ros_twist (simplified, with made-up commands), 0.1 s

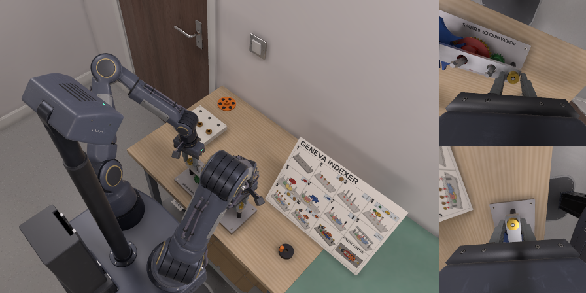R 381 -137 106, 0 0 -100, -100 2 0, 34. L 379 132 104, 1 0 -100, -26 97 0, 34. Base. Camera -132 -559 1292, 43 44 -79, 72 -69 0

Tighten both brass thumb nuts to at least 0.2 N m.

right_twist: {linear: {x: 0.000, y: 0.000, z: 0.000}, angular: {x: -0.01, y: 0.00, z: 0.37}}
right_gripper: {position: 0.000}
left_twist: {linear: {x: 0.000, y: 0.000, z: 0.000}, angular: {x: 0.00, y: 0.00, z: 0.00}}
left_gripper: {position: 0.000}
cmd_vel: {linear: {x: 0.000, y: 0.000}, angular: {z: 0.00}}
